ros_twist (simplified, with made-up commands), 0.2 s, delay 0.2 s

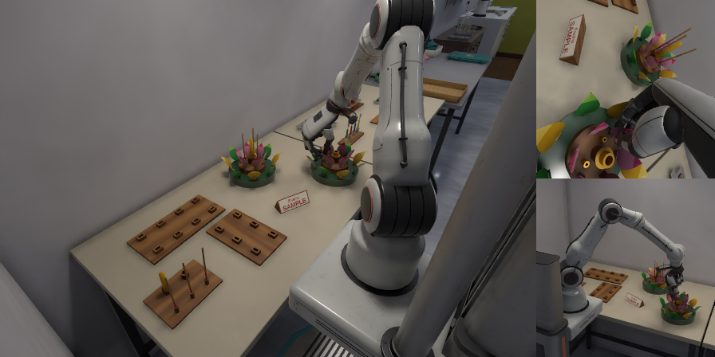R 469 -422 103, -6 -38 -92, 75 59 -29, 2, tips 21 54 177, 34 78 178, 9 76 178, -15 61 79, -31 59 72. Base. Camera -41 508 698, 53 -62 -57, -76 -65 -1

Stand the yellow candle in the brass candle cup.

twist: {linear: {x: 0.000, y: 0.000, z: 0.000}, angular: {x: 0.00, y: 0.00, z: 0.00}}
gripper: {position: 0.016}
thumb: {thumb_x: 0.000, thumb_y: 0.000, thumb_z: 0.000}
index: {index_x: 0.000, index_y: 0.007, index_z: 0.000}
middle: {middle_x: 0.000, middle_y: 0.014, middle_z: 0.000}
ring: {ring_x: 0.001, ring_y: -0.010, ring_z: 0.026}
little: {little_x: -0.001, little_y: -0.008, little_z: 0.020}
cmd_vel: {linear: {x: 0.000, y: 0.000}, angular: {z: 0.00}}
